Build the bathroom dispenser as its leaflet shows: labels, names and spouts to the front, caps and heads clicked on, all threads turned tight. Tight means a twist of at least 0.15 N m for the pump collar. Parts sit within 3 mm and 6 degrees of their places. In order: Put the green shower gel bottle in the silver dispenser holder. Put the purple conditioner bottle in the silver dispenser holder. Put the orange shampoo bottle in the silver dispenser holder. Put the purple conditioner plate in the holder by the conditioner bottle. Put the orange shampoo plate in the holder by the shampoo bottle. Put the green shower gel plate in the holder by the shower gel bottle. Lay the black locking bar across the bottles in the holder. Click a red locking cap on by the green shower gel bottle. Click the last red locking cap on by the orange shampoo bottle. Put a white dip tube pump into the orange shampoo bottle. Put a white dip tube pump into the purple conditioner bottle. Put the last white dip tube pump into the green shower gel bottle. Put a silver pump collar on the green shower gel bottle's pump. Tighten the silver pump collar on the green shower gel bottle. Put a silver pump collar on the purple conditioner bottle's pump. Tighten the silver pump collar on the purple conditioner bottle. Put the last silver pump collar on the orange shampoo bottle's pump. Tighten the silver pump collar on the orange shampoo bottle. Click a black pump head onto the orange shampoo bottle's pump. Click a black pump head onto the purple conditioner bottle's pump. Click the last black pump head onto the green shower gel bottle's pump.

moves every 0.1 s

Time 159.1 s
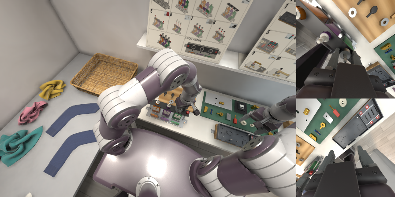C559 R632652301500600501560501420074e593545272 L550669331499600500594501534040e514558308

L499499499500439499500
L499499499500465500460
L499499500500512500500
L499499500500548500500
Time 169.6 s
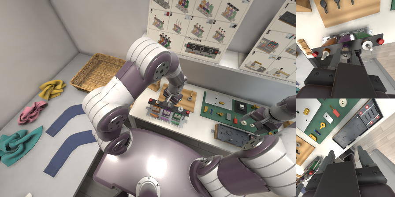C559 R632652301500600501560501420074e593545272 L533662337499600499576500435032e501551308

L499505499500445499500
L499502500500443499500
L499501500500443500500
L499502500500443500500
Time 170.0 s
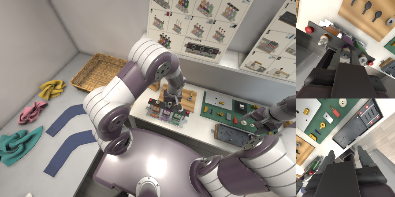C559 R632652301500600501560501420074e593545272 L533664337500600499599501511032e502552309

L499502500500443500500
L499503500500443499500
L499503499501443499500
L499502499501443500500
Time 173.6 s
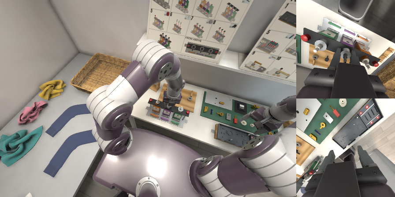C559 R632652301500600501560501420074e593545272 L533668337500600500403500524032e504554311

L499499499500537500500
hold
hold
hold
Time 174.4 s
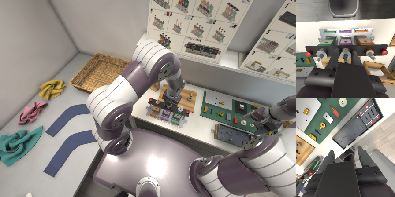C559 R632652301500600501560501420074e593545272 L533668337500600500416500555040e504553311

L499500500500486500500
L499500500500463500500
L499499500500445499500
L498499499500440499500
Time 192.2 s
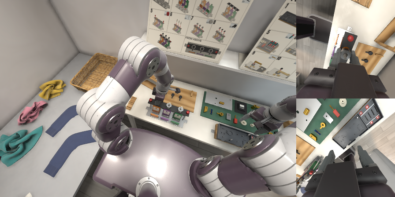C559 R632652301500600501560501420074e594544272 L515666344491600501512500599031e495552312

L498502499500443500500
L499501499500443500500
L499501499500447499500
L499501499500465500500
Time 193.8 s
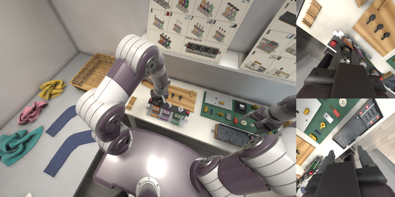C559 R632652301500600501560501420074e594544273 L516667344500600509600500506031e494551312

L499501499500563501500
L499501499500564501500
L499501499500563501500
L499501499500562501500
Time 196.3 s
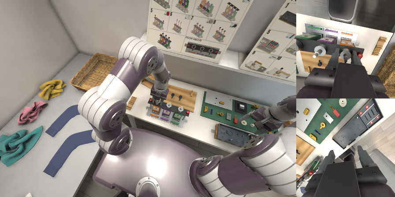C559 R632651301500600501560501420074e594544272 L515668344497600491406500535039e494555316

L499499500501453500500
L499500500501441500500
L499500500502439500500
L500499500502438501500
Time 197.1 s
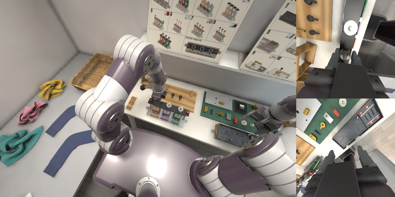C559 R632651301500600501560501420074e594544272 L516668344504600498474500403039e492552314

L499500500500439501500
L499500500500439501500
L499499499500439501500
L499499499499438500500
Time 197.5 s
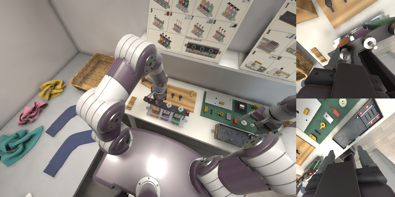C559 R632651301500600501560501420074e594544272 L516668344502600502558500419039e493552314

L499499499499439500500
L499499500499438500500
L499500500499438500500
L499500500499438500500
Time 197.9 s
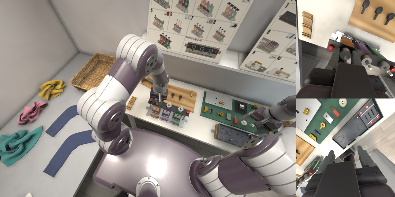C559 R632651301500600501560501420074e594544272 L516668344500600501600500494039e494552314

L499499499499446500461
L499499499500487500500
L499500499500532500500
L499500499500557500500
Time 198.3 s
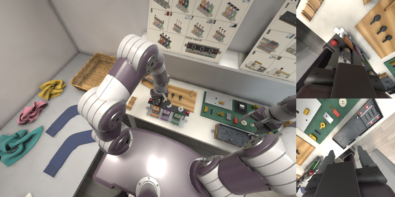C559 R632651301500600501560501420074e594544272 L516668344499600501599501516039e494552314

L499499499500562500500
L499499500500562500500
L499500500500562500500
L499500499500561500500
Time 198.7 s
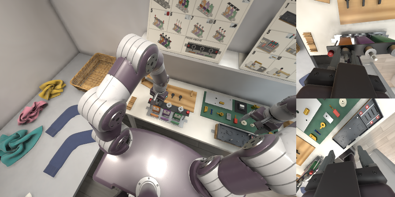C559 R632651301500600501560501420074e594544272 L516668344500600500574500433032e494552314

L499500499500562500500
L499500499500561500500
L499500499500562500500
L499500499500561500500
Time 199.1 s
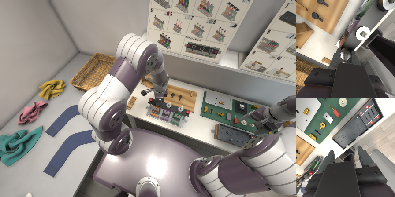C559 R632651301500600501560501420074e594544272 L516668344500600500494500400032e494552315

L499500499500561500500
Re500499500 L499500499500562500500e498503498
L499500499500562500500
L499500499500562500500
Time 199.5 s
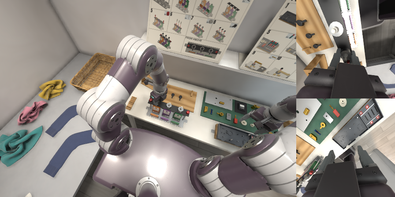C559 R632651301500600501560501420074e594544272 L516668344500600499419499442032e494553314

L499500499500562500500
L499500499500561500500
L498500499500557500500
L498500499500537500500
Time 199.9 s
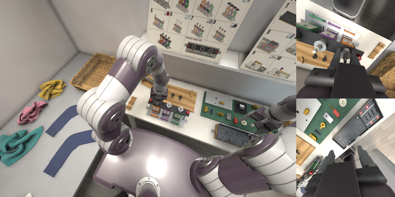C559 R632651301500600501560501420074e594544272 L516668344499600499403500524032e494553314

hold
hold
L499500499499500500500
hold
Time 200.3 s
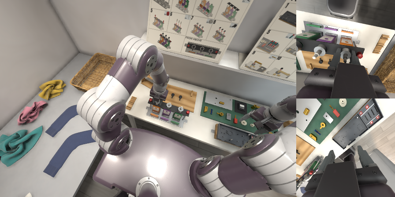C559 R632651301500600501560501420074e594544272 L515668344499600499407500537032e494553314

hold
L499500499500500500510
L499500499500500500508
hold
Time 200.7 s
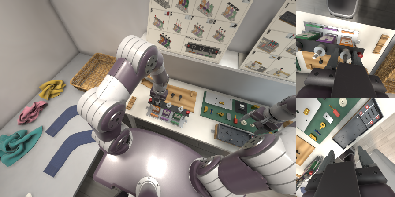C559 R632651301500600501560501420074e594544272 L515669344499600499407500537039e494553314

hold
L499499499500496500500
L499499499500475500500
L499499499500452500500
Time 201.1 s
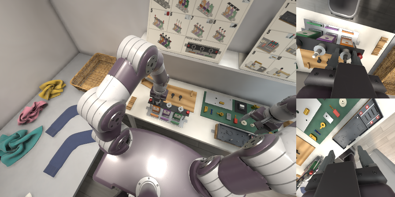C559 R632651301500600501560501420074e594544272 L516669344499600498403500523040e494553314

L499499500500441500500
L499499500500439500500
L499499500501439500500
L499499499501438500500
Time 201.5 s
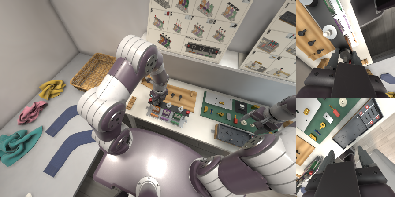C559 R632651301500600501560501420074e594544272 L516668344500600499419499441040e494553314

L500500499500439500500
L499500500500439499500
L499499500500438499500
L499499500500438500500
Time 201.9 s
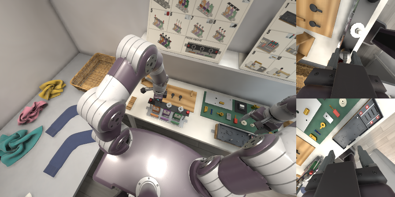C559 R632651301500600501560501420074e594544272 L516668344501600500496500400040e494552314

L499499499500439500500
L499500499500438500500
L499500499500439499500
L499499500500438499500
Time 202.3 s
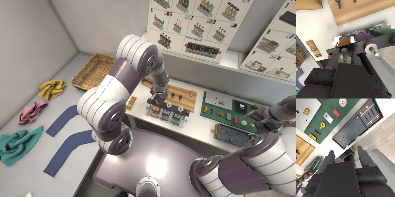C559 R632651301500600501560501420074e594544272 L516669344500600501575500434040e494552314

L498499500500439500500
L499499500500438500500
L499499499500439499500
L499499499500439499500
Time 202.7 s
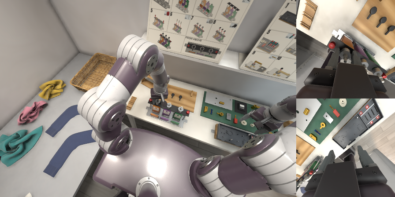C559 R632651301500600501560501420074e594544272 L516668344499600501599501516040e494552314

L498500499500438500500
L499500499500438500500
L499499499500438499500
L499499499500447499460
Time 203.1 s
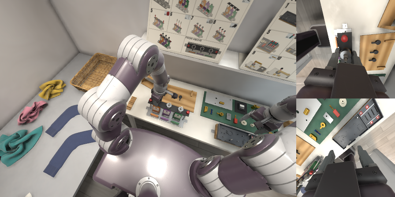C559 R632651301500600501560501420074e594544272 L515669344499600500548501587040e494552314

L499499500500488500500
L499500500500533500500
L499500500500558500500
L499500500501563500500
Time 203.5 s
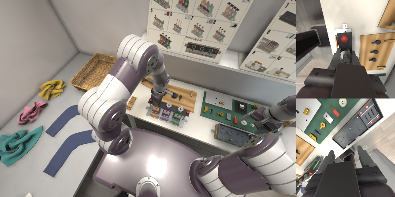C559 R632651301500600501560501420074e594544273 L515669344499600500567501574032e494552315

L499500500501562500500
L499500500500561500500
L500500500500561500500
L500500499500562500500
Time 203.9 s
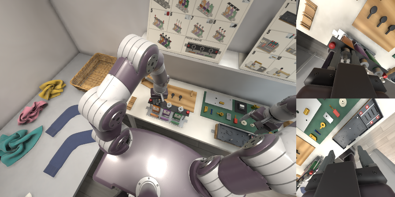C559 R632651301500600501560501420074e594544273 L516669344499600500600501494032e494552315

L500500499500562499500
L499500499500562499500
L499500499500562500500
L500500499500562500500
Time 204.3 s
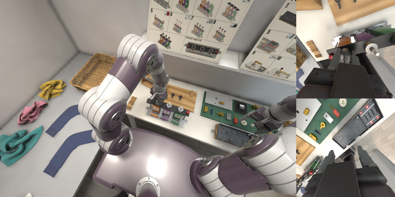C559 R632651301500600501560501420074e594544272 L516669344500600500558500418032e494552315

L500500499500562500500
L499500499500562500500
Re500499500 L499500499500561500500e498503499
L499500499500561500500
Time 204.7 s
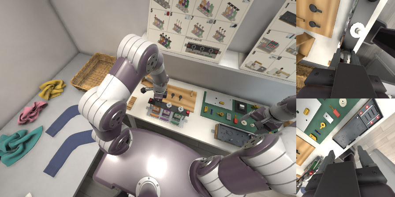C559 R632651301500600501560501420074e594544272 L516669344501600500473500404032e494553315

L499500499500562500500
L499500499500557500500
L499500499500536500500
L499500499500514500500
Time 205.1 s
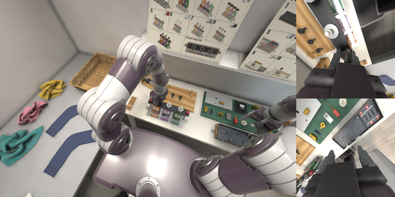C559 R632651301500600501560501420074e594544273 L516669344500600499414500448032e494553315

hold
hold
hold
hold
L498499499500515500500
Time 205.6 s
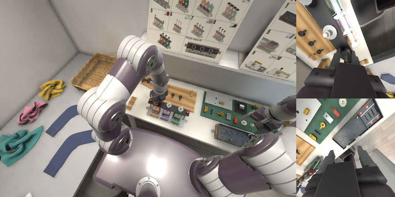C559 R632651301500600501560501420074e594544273 L516669344500600499412499452031e494553315

L498499499500527500500
L499499499500522500500
hold
hold
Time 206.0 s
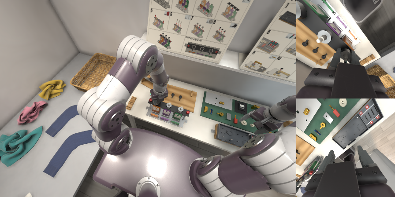C559 R632651301500600501560501420074e594544272 L516669344500600499404500473031e494553315

hold
L499499499500502500510
L499499499500502500508
hold
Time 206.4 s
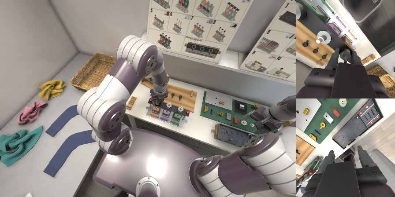C559 R632651301500600501560501420074e594544273 L516669344500600499403499474039e494553315

hold
hold
hold
L499492500
L499483500
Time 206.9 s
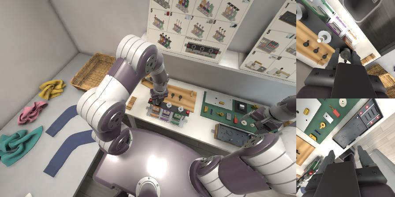C559 R632652301500600501560501420074e594544272 L516667344500600499403499475039e494552314

L498473500
L498467502500497500500
L497475512500481500500
L496489523500465500500
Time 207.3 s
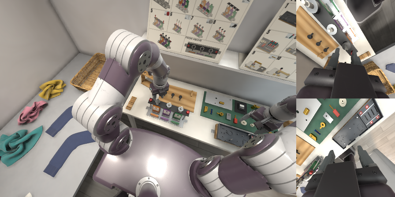C559 R632651301500600501560501420074e594544273 L515656348500600499409500458039e490547310

L499502529500456500500
L504510529500455500500
L508517525500454500500
L510520522501453500500
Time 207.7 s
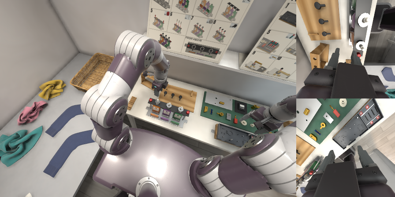C559 R632652301500600501560501420074e594544272 L517661359500600499454499411039e492552318

L513524521501451500500
L516527522501451500500
L517529523501451500500
L517529523501451499500
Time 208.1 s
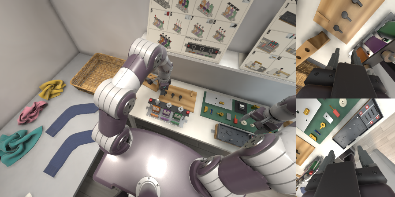C559 R632651301500600501560501420074e594544272 L524673368499600499523499403039e499563328

L517529523501451499500
L517529522501451499500
L517529522501452499500
L516527521501455499500
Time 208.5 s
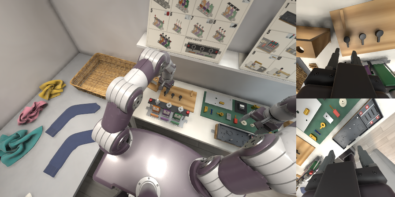C559 R632651301500600501560501420074e594544272 L531685378499600499581500441039e504577336

L512521517501464500500
L508514511501476500500
L504507505501487499500
L501502501
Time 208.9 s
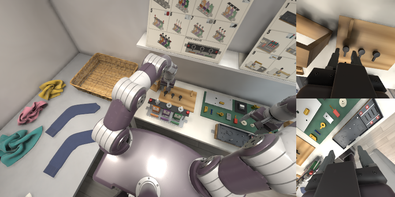C559 R632652301500600501560501420074e594544272 L534690382499600500595501468039e507586339

hold
hold
hold
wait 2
L500505499
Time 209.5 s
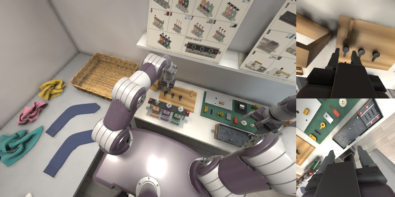C559 R632651301500600501560501420074e594544272 L534690382500600500595500468039e507586339

L500511499500501500500
L499516498
L499516499
L499514499
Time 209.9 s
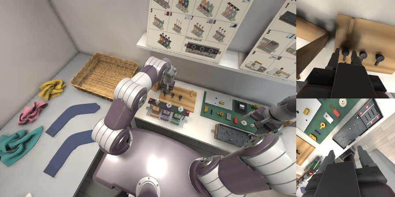C559 R632651301500600501560501420074e594544272 L534697382499600500594500467039e508591340

L499509499
L499504499
hold
hold
L499500500500500500473
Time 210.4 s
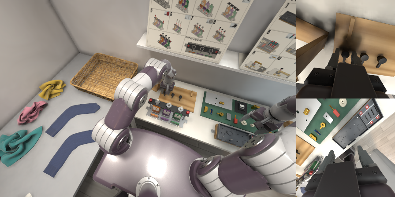C559 R632651301500600501560501420074e594544272 L534699382499600500594500467039e508593341

hold
hold
L499499499
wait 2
L499492499
